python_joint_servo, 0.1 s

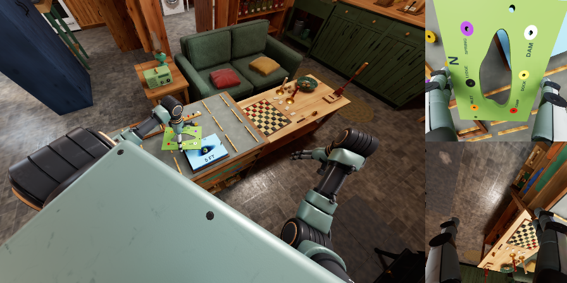R joints 22 -8 98 -8 -111 -91, 544 -195 176, 16 0 -99, 0 100 0, 126, tips 0 -75 146, 12 74 147, -12 74 147. L joints -6 43 107 43 -96 45, 389 412 99, 0 0 -100, -83 -55 0, 126, tips 0 83 141, 12 -81 142, -12 -81 143. Torso joints 780. Base. Head 32 58. Camera 111 39 757, 45 28 -85, 53 -85 0
right.servo_j([0.386, -0.134, 1.712, -0.138, -1.939, -1.590])
right.gripper.move(0.126)
right.move_thumb(0.000, -0.075, 0.146)
right.move_index(0.012, 0.074, 0.147)
right.move_middle(-0.012, 0.074, 0.147)
left.servo_j([-0.110, 0.744, 1.874, 0.744, -1.683, 0.793])
left.gripper.move(0.126)
left.move_thumb(0.000, 0.083, 0.141)
left.move_index(0.012, -0.081, 0.142)
left.move_middle(-0.012, -0.081, 0.143)
torso.move(0.780)
base.move(0.000, 0.000, 0.000)
head.move(0.560, 1.014)

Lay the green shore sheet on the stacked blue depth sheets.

left.servo_j([-0.046, 0.520, 1.923, 0.542, -1.828, 0.926])
left.move_thumb(0.000, 0.074, 0.145)
left.move_index(0.012, -0.075, 0.145)
left.move_middle(-0.012, -0.073, 0.146)
